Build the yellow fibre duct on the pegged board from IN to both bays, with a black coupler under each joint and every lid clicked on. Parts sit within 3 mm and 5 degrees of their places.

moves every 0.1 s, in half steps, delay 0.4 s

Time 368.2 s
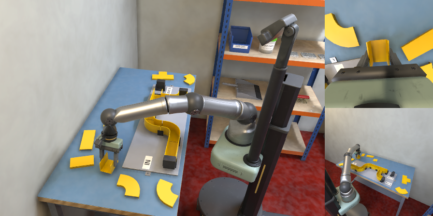C536 R446739471494598480403499524053e538677504

R531466593509448505500
R534484605511442506500
R538494612511438506500
R538498612511436506500
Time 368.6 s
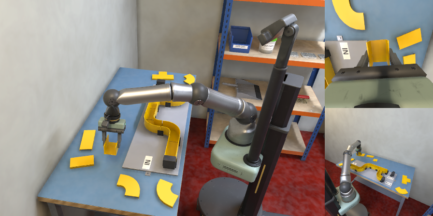C536 R450722484495598484400494498053e543664510

R537500614511434504500
R537500614512434502500
R537500614512434502500
R537500614510434501500e524472540
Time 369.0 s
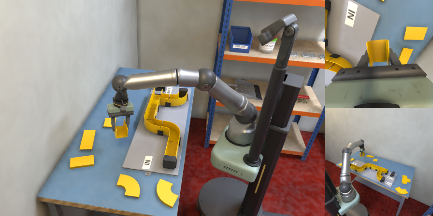C536 R458718508496599489411491455053e551651519

R538498612509436499500e522476539
R537498614509436499500e522478541
R537500614509434499500
R537500614510434497500
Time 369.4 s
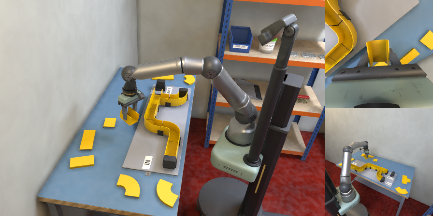C536 R466718533497600496445495417053e557644529

R537500614510436497500
R537500614510436495500
R537498614508434494500
R538500612508434494500
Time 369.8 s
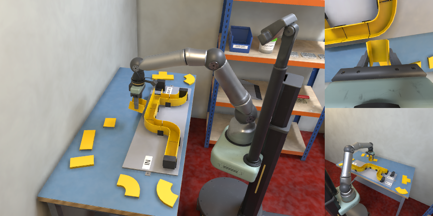C536 R474718559499600501492501400053e561639539

R537500614509436492500
R537498614510436491500
R537500614508436490500
R538502612508436490500e502506539
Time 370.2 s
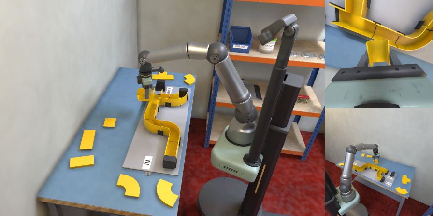C536 R483718584500600508541507409053e565637549

R536510610506436487500e498510537
R534518605506440487500
R528528590506450489500
R522532567504462493500
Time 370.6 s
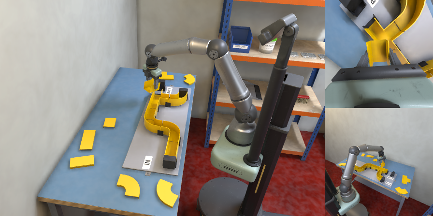C536 R491718610502599514579507440053e566638558

R512528538504476495500
R507518517501488498500
R502508505
hold
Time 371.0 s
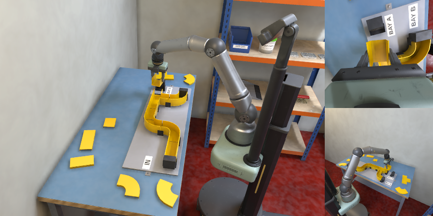C536 R498723631503598519597501477053e564641567

hold
R498506499
R497512501503502499500
R499520502
